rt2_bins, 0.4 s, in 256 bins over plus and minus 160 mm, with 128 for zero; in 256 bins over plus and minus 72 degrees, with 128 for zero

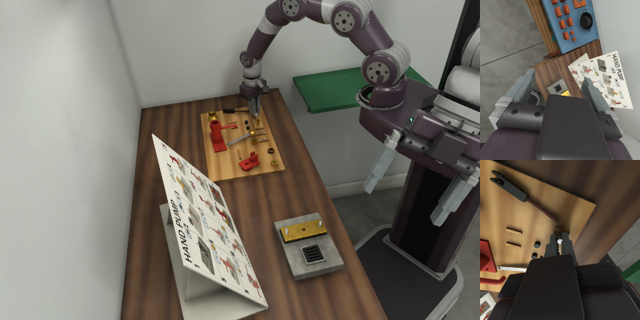R 173 -629 37, 0 0 -100, -100 0 0, 11. L 517 140 403, 51 -5 -86, 42 -86 29, 94. Base. Camera 909 292 815, -43 -62 -66, -77 63 -8

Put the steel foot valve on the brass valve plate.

0 129 129 147 128 128 128 254 128 128 128 128 128 128 0 128 128 128
